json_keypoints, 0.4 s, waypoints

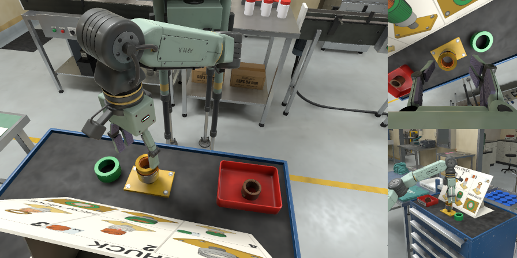R 792 -165 114, 0 0 -100, -65 -76 0, 76. Base. Camera 1113 -79 504, -70 7 -71, 8 100 2
{"arm": {"points": [792.3, -165.4, 233.6, 823.6, -128.6, 113.6, 761.4, -202.1, 113.5]}, "base": [0.0, 0.0, 0.000]}

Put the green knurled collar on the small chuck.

{"arm": {"points": [781.0, -202.1, 234.0, 785.0, -154.0, 114.0, 777.0, -249.8, 113.9]}, "base": [-0.2, 0.1, 0.000]}
